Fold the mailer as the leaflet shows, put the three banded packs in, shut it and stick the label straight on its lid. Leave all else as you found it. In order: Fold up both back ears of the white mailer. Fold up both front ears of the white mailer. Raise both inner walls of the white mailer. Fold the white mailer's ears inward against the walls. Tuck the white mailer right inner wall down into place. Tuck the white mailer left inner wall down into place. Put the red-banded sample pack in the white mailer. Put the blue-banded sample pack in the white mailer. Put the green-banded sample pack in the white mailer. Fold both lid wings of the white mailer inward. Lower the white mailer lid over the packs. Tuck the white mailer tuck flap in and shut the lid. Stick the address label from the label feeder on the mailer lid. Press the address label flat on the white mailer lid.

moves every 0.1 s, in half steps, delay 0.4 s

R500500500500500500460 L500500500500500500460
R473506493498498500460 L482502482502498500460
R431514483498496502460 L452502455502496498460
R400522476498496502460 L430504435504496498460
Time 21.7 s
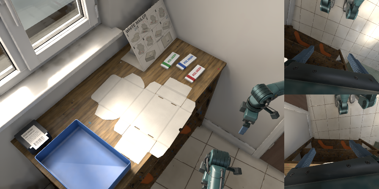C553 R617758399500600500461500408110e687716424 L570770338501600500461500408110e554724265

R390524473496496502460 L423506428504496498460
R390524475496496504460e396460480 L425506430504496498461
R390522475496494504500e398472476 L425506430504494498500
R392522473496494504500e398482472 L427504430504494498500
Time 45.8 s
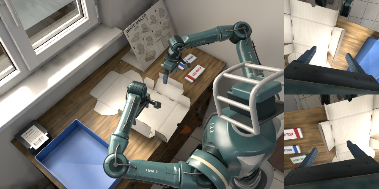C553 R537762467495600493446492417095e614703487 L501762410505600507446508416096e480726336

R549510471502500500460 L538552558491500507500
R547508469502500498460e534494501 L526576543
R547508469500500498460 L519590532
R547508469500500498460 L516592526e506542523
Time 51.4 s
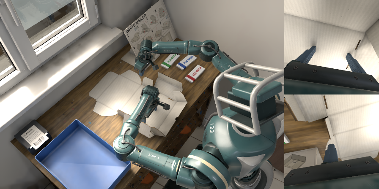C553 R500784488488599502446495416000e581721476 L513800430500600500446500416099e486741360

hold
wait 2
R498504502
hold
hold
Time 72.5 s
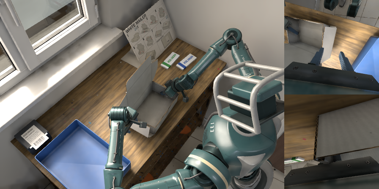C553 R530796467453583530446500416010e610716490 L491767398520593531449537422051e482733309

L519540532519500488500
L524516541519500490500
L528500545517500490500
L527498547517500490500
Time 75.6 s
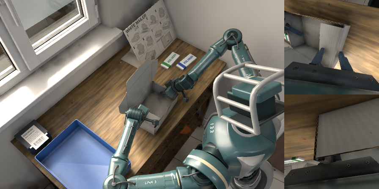C553 R530796467453583530446500416010e610716490 L503785419511589543448542426047e480740321

L488516499490492535484
L488516501494492536500
L484516498499492534490
L480522498505494535490
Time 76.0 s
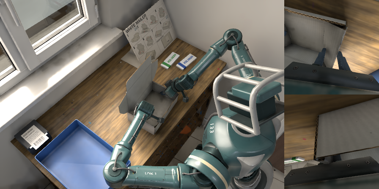C553 R530796467453583530446500416010e610716490 L502788419488595530444519419033e479735332

L480526498511496531490
L486526499508498519500
L490526499503498506495
L492522499498498502500
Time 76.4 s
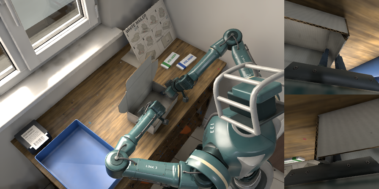C553 R530796467453583531445500416010e610716490 L500790419463589526446502416018e480733341

hold
hold
hold
hold
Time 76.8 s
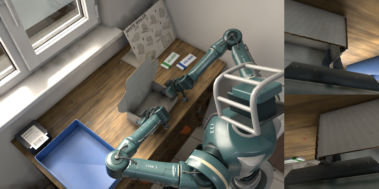C553 R530796467453583531445500416009e610716490 L498791419453582532446502416010e480735341

L494520499496496500496
L494520499496496498509
L494518499496496498490
L494518499
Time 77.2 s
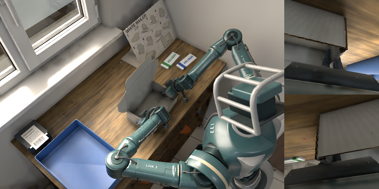C553 R530796467453583531445500416009e610716490 L498791418452582531446501416010e480735341

L496514500498496500497
hold
L498502502500500500500
hold
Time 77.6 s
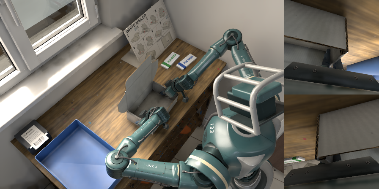C553 R530796467453583531445500416009e610716490 L498792418453582531446501416009e480735341

hold
L498502500500498500504
L500500500500500500500
L500502500500500500497
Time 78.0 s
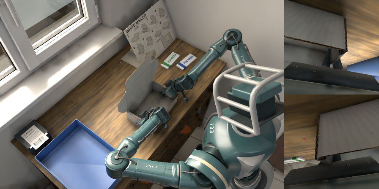C553 R530796467453583531445500416009e610716490 L498792419453582532445501417009e480735341

hold
hold
hold
hold
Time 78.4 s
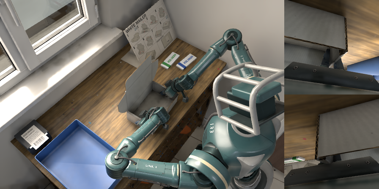C553 R530796467453583531445500416009e610716490 L498792419453582532445501417012e480735341

hold
L496508500498498500503
L496514500496494500497
L496516500498494500496
hold
L498514498498498500497
L496520498
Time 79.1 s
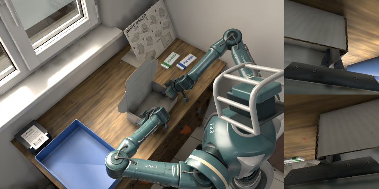C553 R530796467453583531445500416009e610716490 L498793419453582531446501416014e480736341

L496526498496498500495
L496532498
L496538498
L496540498
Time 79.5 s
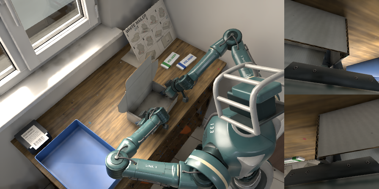C553 R530796467453583531446500416009e610716490 L498793419453582531446501416009e480736341

R498502502500500500500 L498502502500500500500
hold
hold
hold
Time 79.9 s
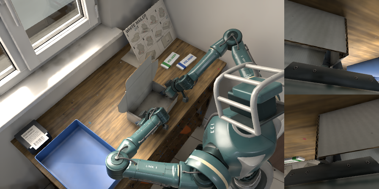C553 R530796467453583531445500416009e610716490 L498793419453582531446501416008e480737341

hold
L500502500500498498510
L500502500500498498506
L500502500500500500500
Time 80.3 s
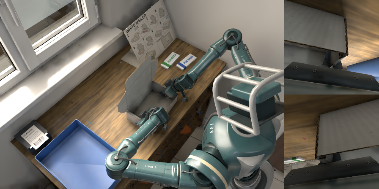C553 R530796467453583530445500416009e610716490 L497793419453582532445501416008e480737341

hold
hold
L500504498498498500500
L500504498498496500500
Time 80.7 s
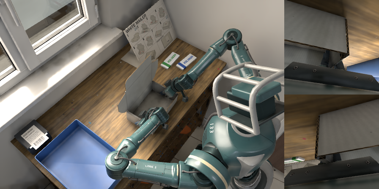C553 R530796467453583530445500416009e610716490 L497794419453583531446501416015e480737341

L500504496498496498500
L500504498498496498500
L500504498
hold
hold
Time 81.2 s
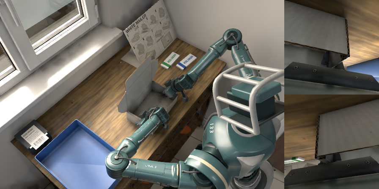C553 R530796467453583530446500416009e610716490 L498794419453583530446500416015e480737341

L500502500500500500495
hold
hold
L500500500498500502497
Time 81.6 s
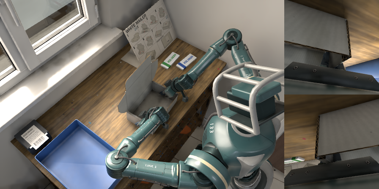C553 R529796467453583530446500416009e610716490 L498794418453583529448501415015e480737342

hold
hold
hold
L498506500
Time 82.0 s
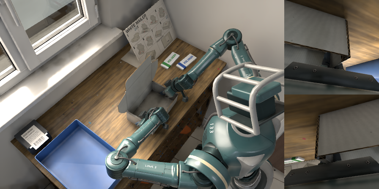C553 R529796467453583530446500416009e610716490 L498794418453583530447501415010e480737341

L498512500
L498518500
L498524498
L496530498498496502500
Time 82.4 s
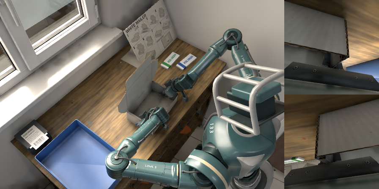C553 R530796467453583530446500416009e610716490 L498794418453583530447500415009e480737341

L496534496498494500496
L496538496496494500509
L496542496496496502490
L496542496
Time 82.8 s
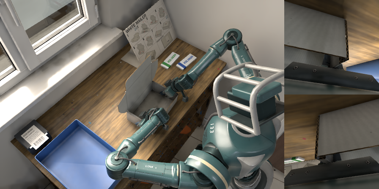C553 R530796467453583530446500416009e610716490 L498795418453583531447501416010e480738341

L494536497498496504508
L494536495498496502490
L494536495498496504495
L494536497500496504497
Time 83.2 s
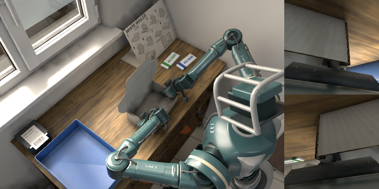C553 R530796467453583530446500416009e610716490 L498796418453583530447501415010e480739341

L494536497500496504495
hold
hold
R498502502502500500521 L494524497500496504521e503504510
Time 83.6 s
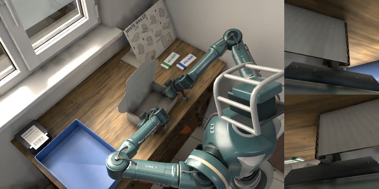C553 R530796467453583530446500416009e610716490 L498796418454584530447501415009e480739341

R498500502 L494512495
R498496502 L496500498500496504500
R500490502 L496484500
R504462498 L504458498
R510434497500500502540 L513430493
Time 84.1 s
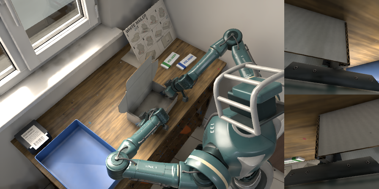C553 R530796467453583530446500416016e610716490 L498796418454584529447501415013e480738341

R517416496500500502540 L518408486500500500500e501452494
R524418500500504502537 L514400477496500496507e500442482
R529444509496516500500 L500402464491500485500e502446462
R534476521492528499500 L483410452486498477512e502456444
